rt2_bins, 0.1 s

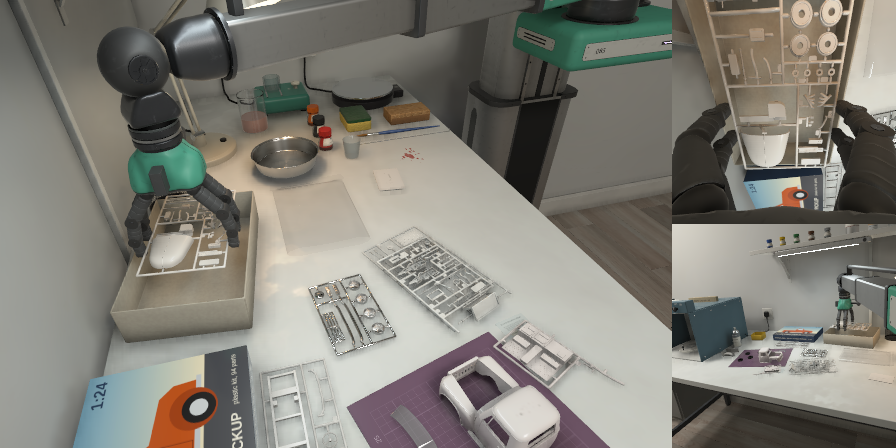R 448 -960 96, 0 0 -100, 12 99 0, 114, tips 18 -66 147, 18 64 147, -18 64 147, -18 -65 147. Camera 978 -850 473, -78 16 -60, 23 97 -4

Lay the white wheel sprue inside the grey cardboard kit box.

0 128 128 128 128 128 128 55 128 128 128 128 128 128 128 128 128 128 128 128
